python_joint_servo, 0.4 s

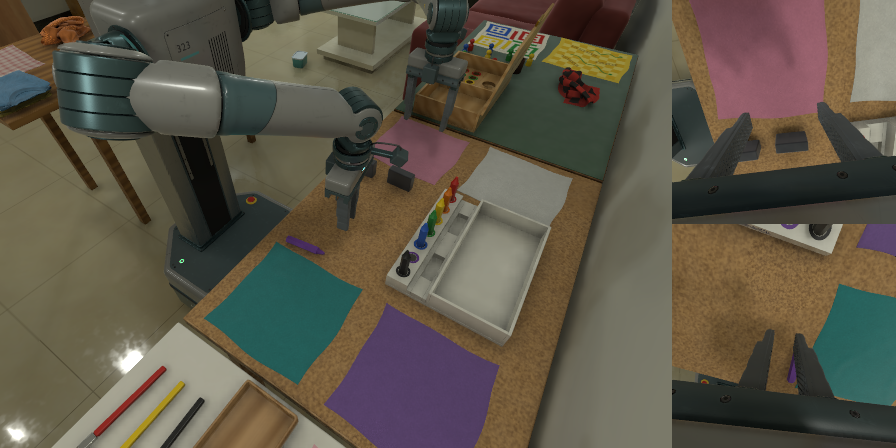R joints 115 24 -121 96 -66 69 -129, 615 -118 112, -4 1 -100, 16 -99 -2, 27. L joints 99 45 -91 100 -83 94 -34, 616 261 148, 0 0 -100, 100 1 0, 89. Torso joints 574. Base. Camera 891 -577 711, -36 55 -76, 83 55 0
right.servo_j([2.002, 0.419, -2.109, 1.676, -1.149, 1.213, -2.244])
right.gripper.move(0.027)
left.servo_j([1.727, 0.781, -1.580, 1.743, -1.449, 1.647, -0.592])
left.gripper.move(0.089)
torso.move(0.574)
base.move(0.000, 0.000, 0.000)

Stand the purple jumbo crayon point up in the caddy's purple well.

right.servo_j([1.915, 0.387, -2.117, 1.495, -0.922, 1.468, -2.396])
left.servo_j([1.728, 0.781, -1.580, 1.742, -1.448, 1.649, -0.593])
torso.move(0.573)
